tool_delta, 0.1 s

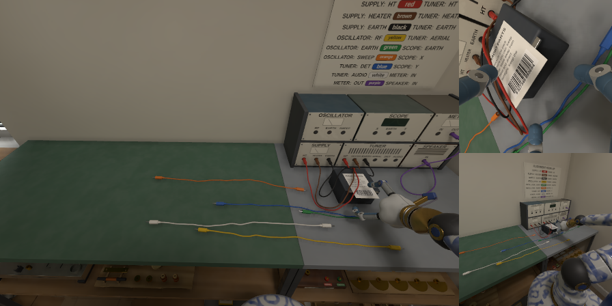R 457 540 418, 3 62 78, -2 78 -62, 90, tips 0 -52 147, 46 26 147, -46 27 147. Base. Head 1 39. Camera 621, 0 63 78, 100 0 0

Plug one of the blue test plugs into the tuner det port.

R500487478500499500487t500505500i495497500m506497500 B500500500 E500500
